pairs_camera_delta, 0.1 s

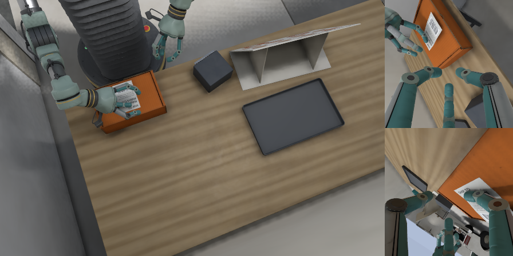R -212 -90 1091, 74 4 68, -36 -82 44, 65, tips 0 -41 147, 34 19 146, -35 20 147. L -105 -262 1086, -33 74 59, -25 -67 70, 30, tips 0 23 147, 20 -12 146, -20 -11 147. Base. Camera 1956, 2 -27 -96

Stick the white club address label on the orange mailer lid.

R: position x=+0 y=+2 z=+10 rotation rx=+0.1 ry=+0.1 rz=-0.2 grip=+18 thumb thumb_x=+0 thumb_y=+0 thumb_z=+0 index index_x=+27 index_y=+7 index_z=+0 middle middle_x=+0 middle_y=+0 middle_z=+0 | L: position x=+14 y=-4 z=-1 rotation rx=-0.4 ry=+0.3 rz=-0.1 grip=+1 index index_x=+0 index_y=+0 index_z=+0 middle middle_x=+0 middle_y=-1 middle_z=+0 | base forward=+0 left=+0 turn_left=+0.0
